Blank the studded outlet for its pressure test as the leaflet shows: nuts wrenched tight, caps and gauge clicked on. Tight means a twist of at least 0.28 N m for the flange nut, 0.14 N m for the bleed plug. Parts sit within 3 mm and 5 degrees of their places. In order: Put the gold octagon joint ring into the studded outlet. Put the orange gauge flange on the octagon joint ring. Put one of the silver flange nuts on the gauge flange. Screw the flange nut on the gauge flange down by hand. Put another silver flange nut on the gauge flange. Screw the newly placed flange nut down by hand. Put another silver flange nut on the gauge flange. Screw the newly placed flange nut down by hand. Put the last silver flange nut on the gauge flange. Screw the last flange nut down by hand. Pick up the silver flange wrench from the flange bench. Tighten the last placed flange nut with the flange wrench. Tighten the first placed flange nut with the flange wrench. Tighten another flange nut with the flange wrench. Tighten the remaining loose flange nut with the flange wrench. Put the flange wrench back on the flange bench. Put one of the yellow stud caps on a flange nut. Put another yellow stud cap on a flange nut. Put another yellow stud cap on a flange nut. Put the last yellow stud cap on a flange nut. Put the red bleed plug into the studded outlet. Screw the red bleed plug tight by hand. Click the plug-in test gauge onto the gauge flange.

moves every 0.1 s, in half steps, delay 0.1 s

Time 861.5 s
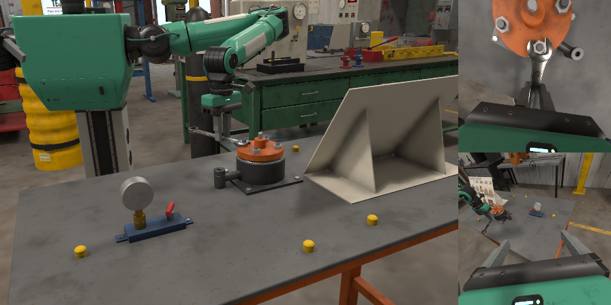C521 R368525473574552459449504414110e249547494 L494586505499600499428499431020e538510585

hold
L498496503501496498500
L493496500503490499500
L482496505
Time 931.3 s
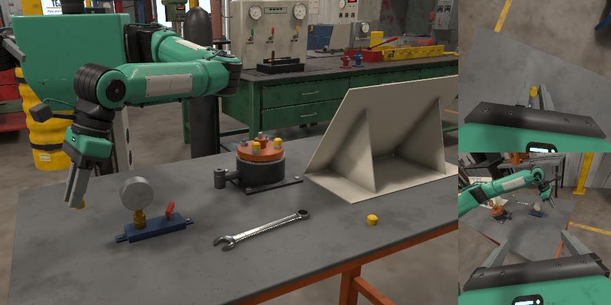C521 R367525474574552459449504414110e249547494 L427578403470593477441500580019e494537493

L554406556502494501500
L571428570500490500500
L583448580500480500500
L589464586502468501500e580484582
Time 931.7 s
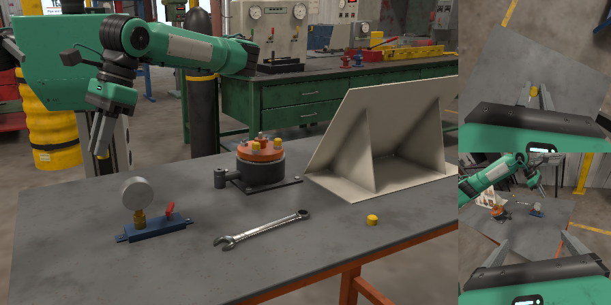C521 R367525474575552459449504414110e249547494 L440560415472593475435501576019e506529502

L591476587502464501500e577484590
L592484589502466501500
L592494589502468501500
L592496589502470501500
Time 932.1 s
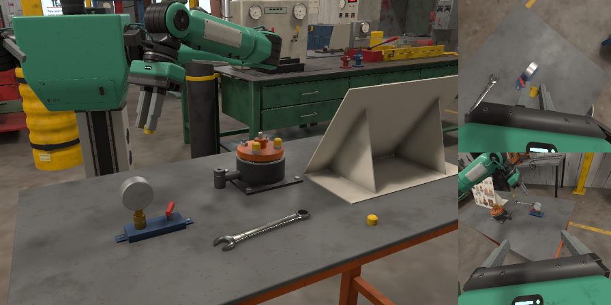C521 R367524474574552459449504414110e249547494 L459555434478592469418500558019e523526521

L593500591501472498500
L593500591501474498500
L591502590502472501500
L591502590502472501500
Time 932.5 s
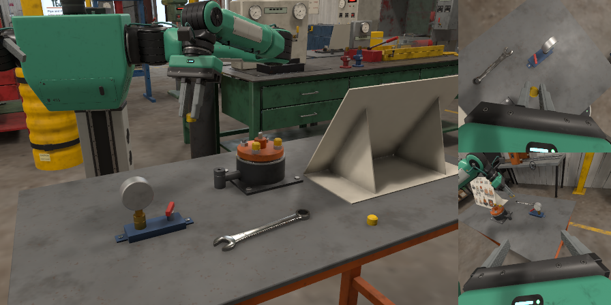C521 R368524474574552459449504414110e249547494 L479555452485592465408500540019e535525545

L592504589501472498500
L592508589501470498500
L590514589502466501500
L590522589502464501500
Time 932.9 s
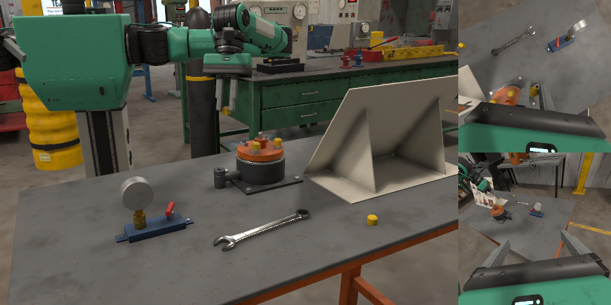C521 R368524474574552459449504414110e249547494 L499557471493593463402500518019e540524572

L586534587501470498500
L581544581501480498500
L569556570500488500500e480490590
L554564556500494500500
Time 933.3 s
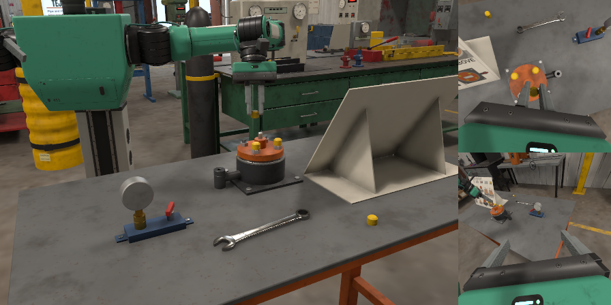C521 R368524474574552459449504414110e249547494 L516563487500593463400500500019e537520598

L533558537500496500500
L515544520
L504522508
hold
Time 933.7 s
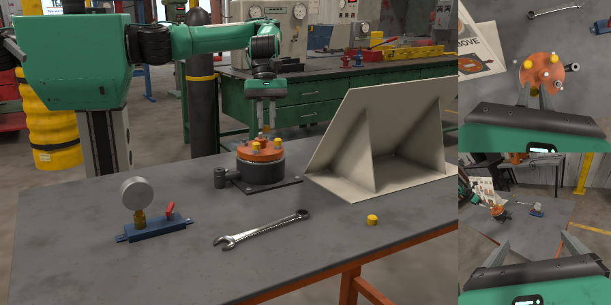C521 R368524474574552459449504414110e249547494 L524576495500593463400499496019e534519608

hold
hold
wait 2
L494496501
hold
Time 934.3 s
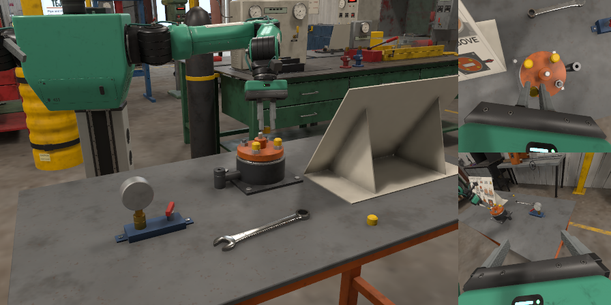C521 R368524474574552459449504414110e249547494 L524577495501593463400499496019e534519608

hold
hold
L496506502
L495514504
L495514504
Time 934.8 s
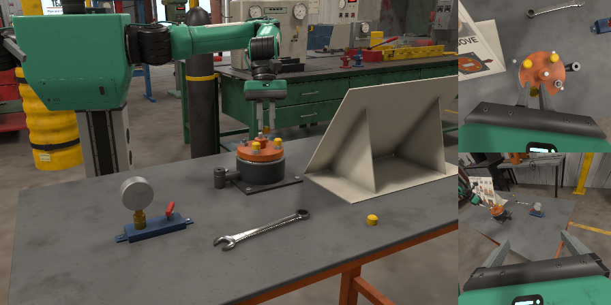C521 R368524474574552459449504414110e249547494 L524577495501593463400499496019e534518608

L496510502
L499510502
L499510502
L499510502
